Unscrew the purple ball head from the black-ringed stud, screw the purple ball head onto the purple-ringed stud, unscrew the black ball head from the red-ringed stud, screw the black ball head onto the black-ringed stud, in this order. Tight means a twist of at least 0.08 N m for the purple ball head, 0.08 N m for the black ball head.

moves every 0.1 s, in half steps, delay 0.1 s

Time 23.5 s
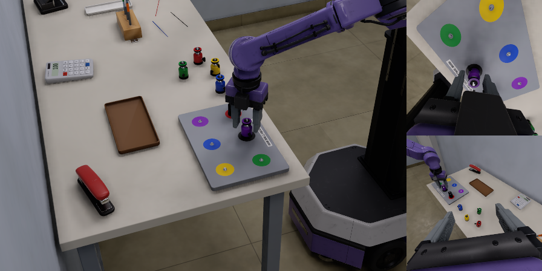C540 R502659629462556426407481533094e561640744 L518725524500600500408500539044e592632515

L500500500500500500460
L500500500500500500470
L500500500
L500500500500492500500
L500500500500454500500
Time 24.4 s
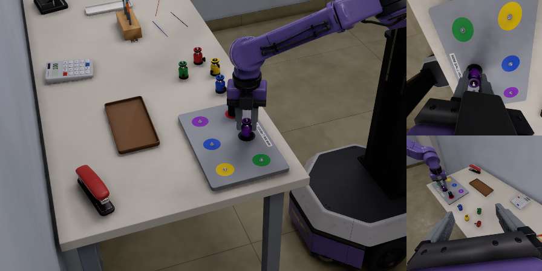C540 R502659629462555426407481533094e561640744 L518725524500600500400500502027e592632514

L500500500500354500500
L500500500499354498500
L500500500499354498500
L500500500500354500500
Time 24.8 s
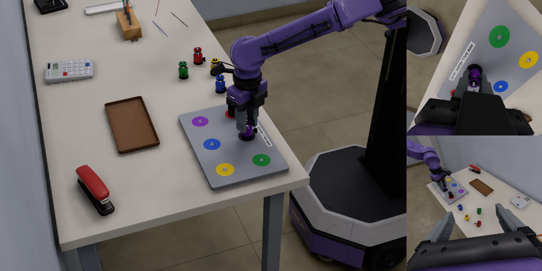C540 R502659629462555426407481533094e561640744 L518724524500600500438500422027e592631515

L500500500500354500500
L500500500500354500500
L500500500500356500500
L500500500500356500500
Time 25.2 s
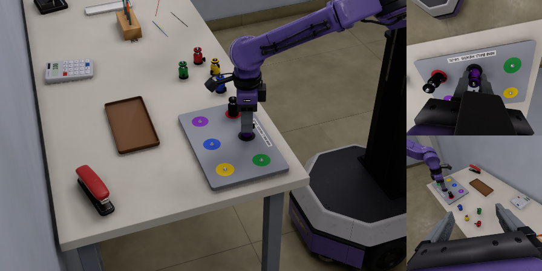C540 R502659629462555426407481533094e561640744 L518724524500600500505500400027e592632515

L500500500500354500500
L500500500500354500500e500496503
L499498498500354500500
L499500498500354500500
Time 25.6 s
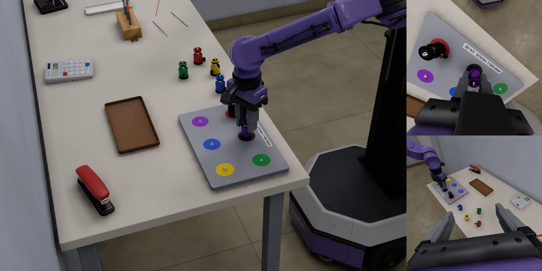C540 R502659629462555426407481533094e561640744 L518724524500600500576500435027e592632514

L499498498500354500500
L500500500500354500500
L500498500500354500500
L500498500500356500500e501494502
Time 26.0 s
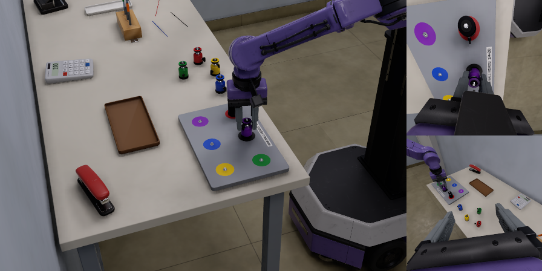C540 R502659630462555426407481533094e561640744 L518724524500600500599500512027e592632515

L500498500500356500500
L500498500500356500500
L500498500500362500500
L500500500500400500500
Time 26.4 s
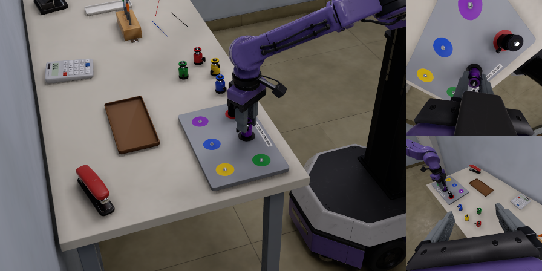C540 R502659629462555426407481533094e561640744 L518724524500600500551500586027e592632515

L500500500500444500500
hold
hold
L500500500500498500500
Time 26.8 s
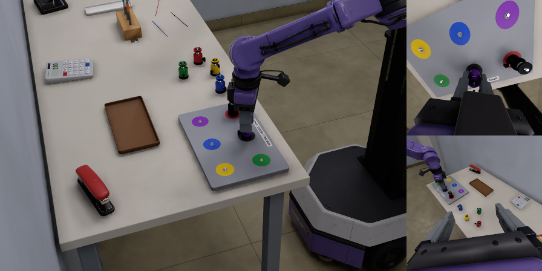C540 R502659629462555426407481533094e561640744 L518724524500600500520500598027e592632515

hold
hold
hold
L500498500500536500511
L500496500500574500500e500498500
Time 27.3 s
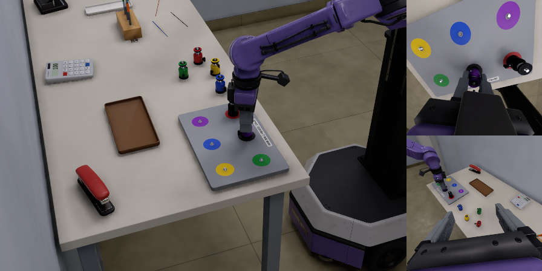C540 R502659629462555426407481533094e561640744 L518724524500600500519500598029e592632515

L502496499500612500500
L502496499500632500500
L500496500500642500500e502502499
L500498500500646500500
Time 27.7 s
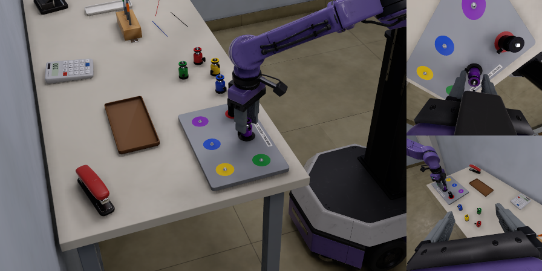C540 R502659629462555426407481533094e561640744 L518724524500600500578500562038e593632514

L498498501500648500500e500496503
L500498500500648500500
L500498500500648500500e500494503
L500500500500648500500
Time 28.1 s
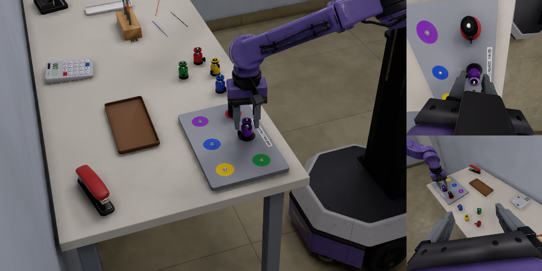C540 R502659629462555426407481533094e561640744 L518723524500600500599500484038e593632514

L500500500500648500500e500496503
L500500500501650502500
L500500500501648502500e501496502
L500500500501648502500
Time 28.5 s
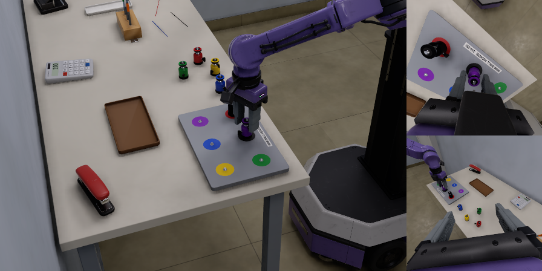C540 R502659629462556426407481533094e561640744 L518723524500600500554500416038e593632514

L500500500500648500500e500496503
L500500500500648500500
L500500500500648500500e498498501
L500500500500648500500
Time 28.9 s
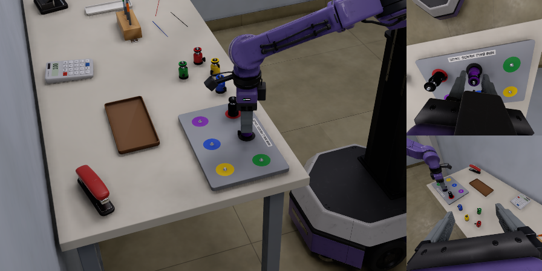C540 R502659629462555426407481533094e561640744 L518723524500600500484500401038e593632514

L500500500500648500500e501496502
L500502500500650500500e497500503
L500504500500648500500e498496504
L500504500500648500500
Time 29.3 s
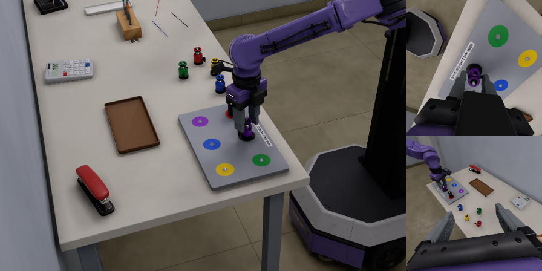C540 R502659629462556426407481533094e561640744 L518724524500600500416500446038e592632514

L500504500500648500500e500496503
L502504499500642500500
L502502499500602500500
L500500500500556500500
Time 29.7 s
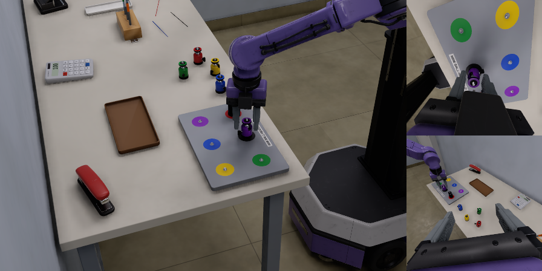C540 R502659629462555426407481533094e561640744 L518724524500600500405500531038e592632515

hold
L500500500500506500462
hold
hold
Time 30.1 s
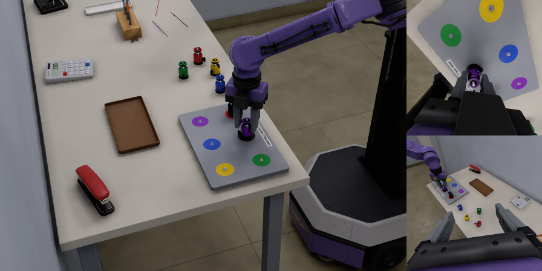C540 R502659629462555426407481533094e561640744 L518724524500600500408500539027e592632514

hold
L500500500500492500500
L500500500500454500500e498494504
L500500500500410500500
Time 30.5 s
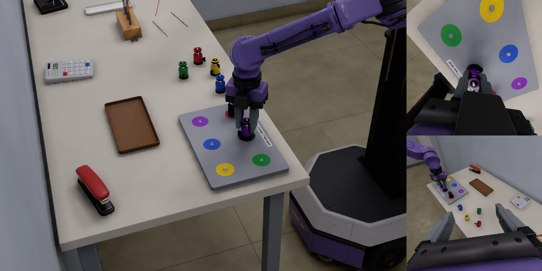C540 R502659629462556426407481533094e561640744 L518724524500600500406500534027e592632514

L500500500500374500500
L500500500500360500500
L500500500500356500500
L500500500500356500500
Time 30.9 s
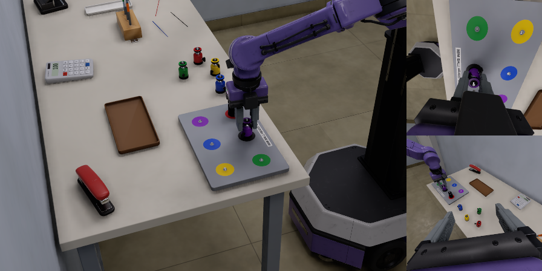C540 R502659629462555426407481533094e561640744 L518724524500600500404500472027e592632515

L500500500500354500500e500496503
L500500500500354500500
L500500500500354500500
L500500500500354500500
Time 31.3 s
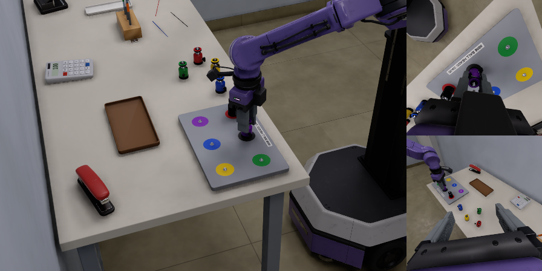C540 R502659630462555426407481533094e561640744 L518724524500600500464500407027e592632515

L500500500500354500500
L499500498500354500500
L499500498500356500500
L499500498500356500500
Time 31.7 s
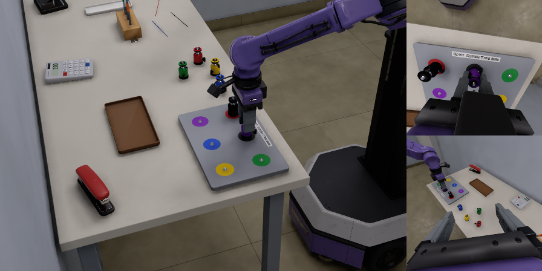C540 R502659629462555426407481533094e561640744 L518724524500600500535500406027e592632515

R500500500 L499500498500356500500e500494503
L499500498500354500500
L499500498500354500500
L499500498500354500500
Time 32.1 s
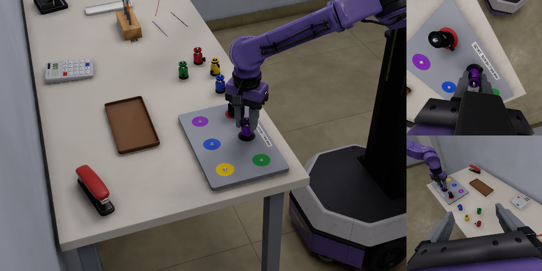C540 R502659630462555426407481533094e561640744 L518724525500600500596500471027e592632515

L499500498500354500500
L499500498500354500500
L500498500500354500500
L500500500499354498500
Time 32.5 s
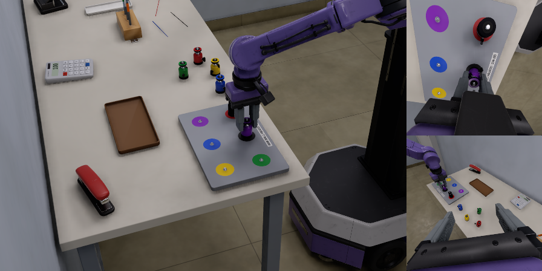C540 R502659630462555426407481533094e561640744 L518724524500600500587500550027e592632514

L502498499499354498500
L502498499500362500500e495496504
L502500499500400500500
hold
